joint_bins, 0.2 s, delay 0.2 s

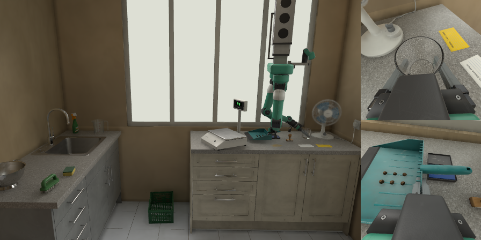R joints -82 -21 100 35 -33 -44, -31 134 968, -21 77 -60, 97 26 -1, 3. L joints 14 -20 99 27 -30 -34, 342 227 967, 80 -3 -60, -5 -100 0, 74. Torso joints 491. Base. Camera -232 -2514 1729, -25 94 -24, 97 26 0

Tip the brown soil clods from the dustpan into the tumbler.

144 120 148 146 112 119 0 132 122 150 125 112 132 204 128 128 128 128
